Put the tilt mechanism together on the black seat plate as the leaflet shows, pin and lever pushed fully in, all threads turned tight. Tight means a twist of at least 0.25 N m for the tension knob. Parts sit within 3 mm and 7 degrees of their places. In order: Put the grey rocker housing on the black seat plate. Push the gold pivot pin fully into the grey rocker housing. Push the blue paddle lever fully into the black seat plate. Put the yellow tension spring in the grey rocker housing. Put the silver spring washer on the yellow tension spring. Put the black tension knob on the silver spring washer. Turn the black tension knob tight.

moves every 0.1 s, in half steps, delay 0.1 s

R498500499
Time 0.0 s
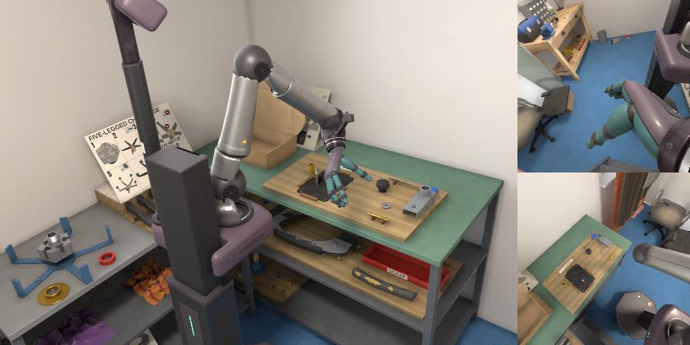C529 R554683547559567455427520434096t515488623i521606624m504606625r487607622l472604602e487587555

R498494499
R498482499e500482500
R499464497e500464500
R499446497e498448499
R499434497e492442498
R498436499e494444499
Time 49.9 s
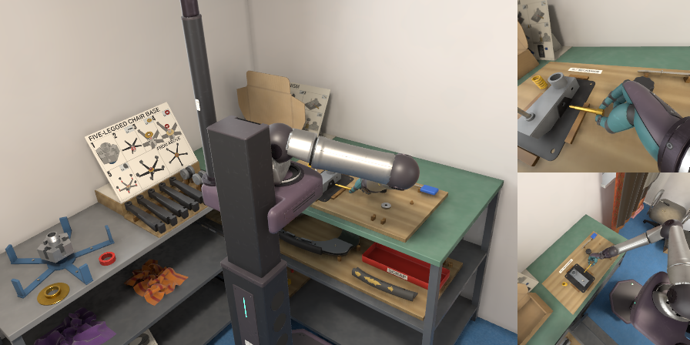C529 R571752656449573546567500574003t515533624i516558626m507545563r490542556l478542551e582666537

hold
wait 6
Rr500501499l501499501
R499498497
Rl501499501
Rl501499501
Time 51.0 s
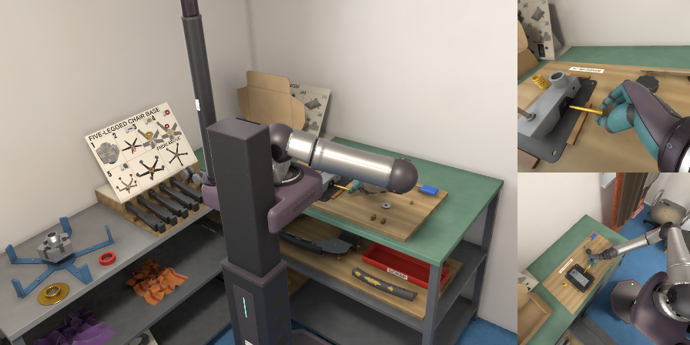C529 R571753656449573546567500574003t515533624i516558626m507545563r490543556l479541552e581669537

hold
Rl501499501
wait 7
R495498502500502500500
R491498504500504500500e495510497
R486498508500506500500e493516496
R484498512500506500500e494518499
R480498514e495520502
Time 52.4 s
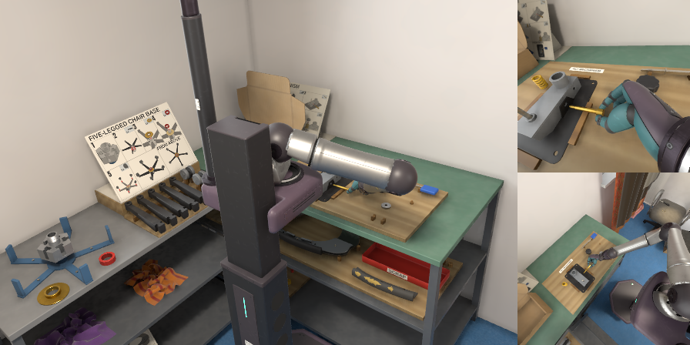C529 R570753657450573547568500573003t515533624i516558626m507545563r490543556l479540553e580670537

R480498514e496518507
R480498516e498514508
R479498518e499514511
R476498519e498518512
R474498522e497520514
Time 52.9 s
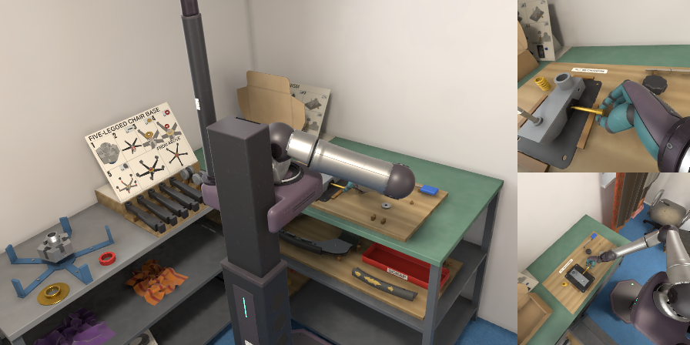C529 R566753660451573547570500572003t515533624i516558626m507545563r490543556l479540553e580674538

R471498523e496522516
R470498524e496522519
R470500524e496522519
R471498523e496522516
R480498516e496516511
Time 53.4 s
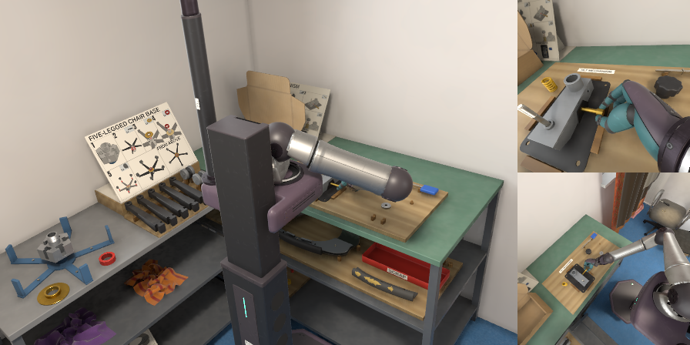C529 R561753665451573547570500572003t515533624i516558626m507545563r490543556l479540553e579678541

Re499508506
hold
hold
hold
hold
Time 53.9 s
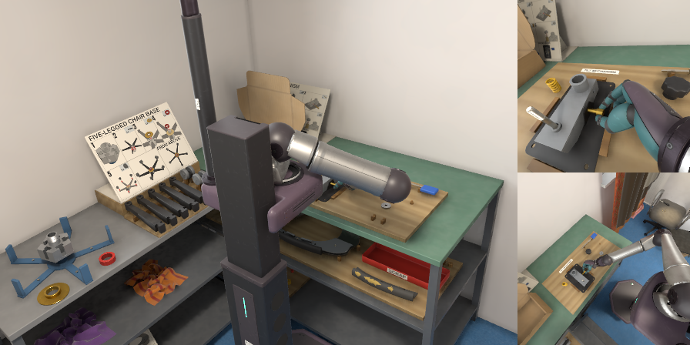C529 R558753667451573548570500572003t515533624i516558626m507545563r490543556l479540553e579680542

hold
Re503496504
Re507488508
Re511480513
Re512476516
R497498501e511478518
R493498505e509484517
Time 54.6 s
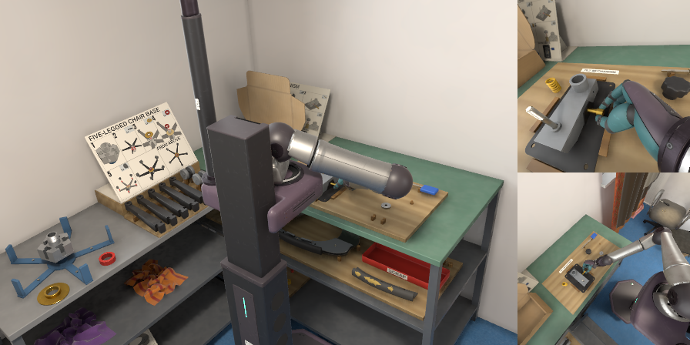C529 R558753667451573548570500572003t515533624i516558626m507545563r490543556l479540553e580677544

R489500508e508490518
R488500509500498500500
R488498509
R488498509
R488498509
